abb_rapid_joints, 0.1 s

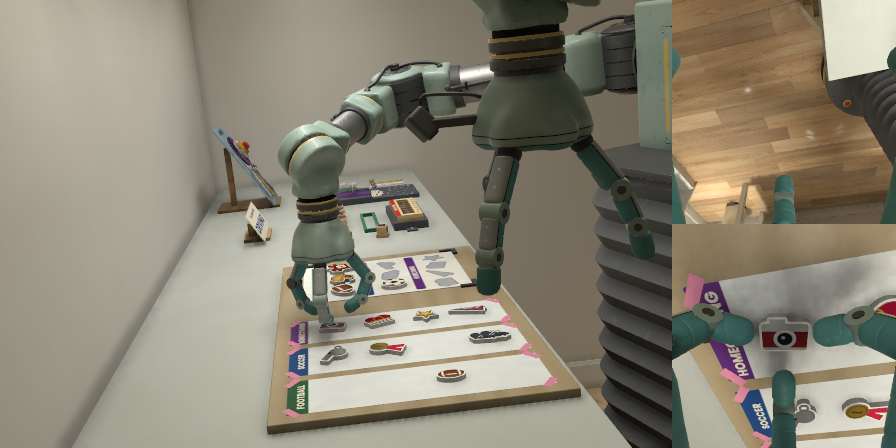R joints 86 39 -98 82 -121 95 72, 564 -252 851, 0 0 -100, -55 84 0, 44, tips 0 -30 133, 26 15 133, -26 15 132. L joints 111 44 -100 89 -114 117 -84, 531 274 1057, 0 0 -100, 0 -100 0, 142, tips 0 82 147, 71 -41 147, -71 -41 147. Torso joints 345. Base. Camera 893 867 1251, -29 -93 -22, -94 32 -11
T_ROB_R: MoveAbsJ [85.8,38.5,-97.5,82.5,-120.8,95.2,72.3], vmax, fine, tool0;
T_ROB_R: g_MoveTo 43.8;
T_ROB_R: Set_thumb [0.0,-30.3,132.7];
T_ROB_R: Set_index [25.6,14.9,132.5];
T_ROB_R: Set_middle [-25.9,14.7,132.5];
T_ROB_L: MoveAbsJ [110.5,43.8,-99.5,89.1,-114.5,116.6,-84.3], vmax, fine, tool0;
T_ROB_L: g_MoveTo 142.1;
T_ROB_L: Set_thumb [0.0,82.0,146.6];
T_ROB_L: Set_index [71.1,-41.1,146.5];
T_ROB_L: Set_middle [-71.1,-41.1,146.5];
Set_torso [344.8];
Set_base [0.0,0.0,0.0];

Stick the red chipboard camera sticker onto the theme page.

T_ROB_R: MoveAbsJ [83.9,38.2,-97.4,81.7,-121.3,93.5,72.8], vmax, fine, tool0;
T_ROB_R: g_MoveTo 43.9;
T_ROB_R: Set_index [25.8,15.1,132.6];
T_ROB_R: Set_middle [-26.1,15.0,132.2];
